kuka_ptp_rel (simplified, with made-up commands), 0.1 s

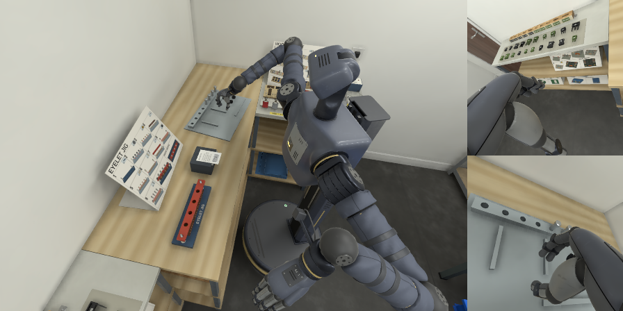R joints 56 115 -84 126 42 -53 90, 317 -563 122, 0 0 -100, 62 -79 0, 40, tips 15 19 124, 24 74 126, 7 74 125, -10 40 66, -21 39 59. L joints 127 111 -90 136 -98 94 -144, 328 442 316, 0 0 -100, -97 -26 0, 96, tips 15 12 123, 21 -106 124, 4 -106 125, -13 -107 122, -28 -104 102. Torso joints 698. Base. Camera 475 560 990, -13 -64 -76, -98 17 2

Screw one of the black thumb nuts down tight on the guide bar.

R: PTP_REL {A1 -0.62, A2 1.32, A3 -0.51, A4 -2.94, A5 1.81, A6 3.02, A7 -1.90}
R: GRIP(39.8)
L: PTP_REL {A1 -0.01, A2 0.01, A3 -0.01, A4 -0.05, A5 -0.01, A6 -0.02, A7 -0.05}
